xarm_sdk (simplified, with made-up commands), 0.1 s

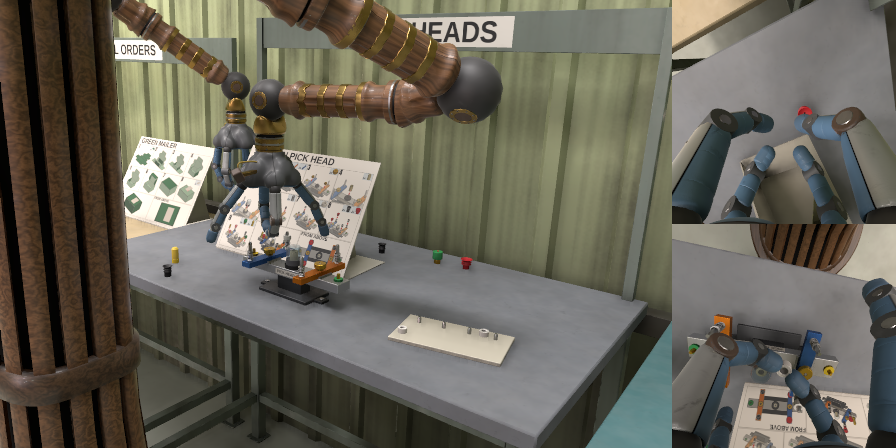R 371 -51 140, -1 0 -100, 56 83 0, 12, tips 0 -16 163, 122 0 174, 0 16 163, -121 0 174. L 686 396 138, 0 0 -100, 93 36 0, 42, tips 0 31 179, 31 0 178, 0 -30 179, -30 0 179. Base. Camera -524 -940 507, 76 60 -26, 63 -78 3
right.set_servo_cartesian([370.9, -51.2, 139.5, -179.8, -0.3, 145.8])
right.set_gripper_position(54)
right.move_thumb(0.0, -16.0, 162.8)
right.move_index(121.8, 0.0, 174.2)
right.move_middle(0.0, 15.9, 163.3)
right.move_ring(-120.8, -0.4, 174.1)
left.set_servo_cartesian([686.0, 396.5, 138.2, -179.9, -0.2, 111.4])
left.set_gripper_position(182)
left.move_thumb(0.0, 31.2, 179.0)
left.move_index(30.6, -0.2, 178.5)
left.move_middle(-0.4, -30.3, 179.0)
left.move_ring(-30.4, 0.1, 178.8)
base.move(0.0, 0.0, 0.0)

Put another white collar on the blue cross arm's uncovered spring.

right.set_servo_cartesian([361.9, -15.2, 134.4, -180.1, -0.2, 147.8])
right.set_gripper_position(0)
right.move_thumb(0.0, -13.5, 160.7)
right.move_index(121.4, 0.0, 174.4)
right.move_middle(0.1, 11.1, 160.6)
right.move_ring(-120.9, -0.4, 174.0)
left.set_servo_cartesian([685.9, 396.7, 138.1, -180.0, -0.3, 111.4])
left.move_thumb(0.0, 31.6, 179.0)
left.move_index(31.0, -0.8, 178.7)
left.move_middle(-0.8, -30.7, 179.1)
left.move_ring(-30.4, -0.1, 179.2)
base.move(0.1, 0.0, 0.0)
